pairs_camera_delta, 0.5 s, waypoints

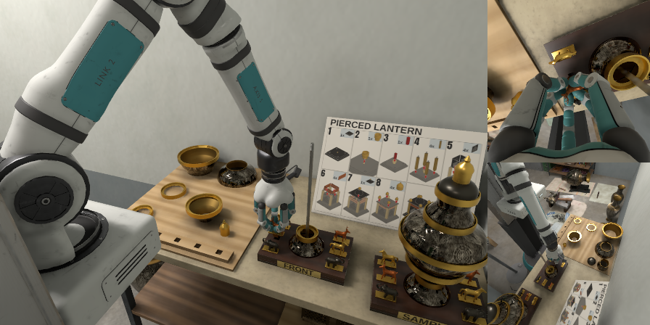R 81 166 875, 5 87 50, -14 50 -86, 12, tips 0 -14 145, 14 -6 146, 8 13 145, -8 11 144, -12 -4 145. Base. Camera 641, -5 -88 -48

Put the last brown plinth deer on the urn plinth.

position x=+1 y=+8 z=+5 rotation rx=+0.0 ry=-0.5 rz=+0.0 grip=-2 thumb thumb_x=+0 thumb_y=+0 thumb_z=+0 index index_x=-2 index_y=+2 index_z=-1 middle middle_x=+0 middle_y=-3 middle_z=+0 ring ring_x=+0 ring_y=+0 ring_z=+0 little little_x=+0 little_y=+0 little_z=+0 | base forward=+0 left=+0 turn_left=+0.0
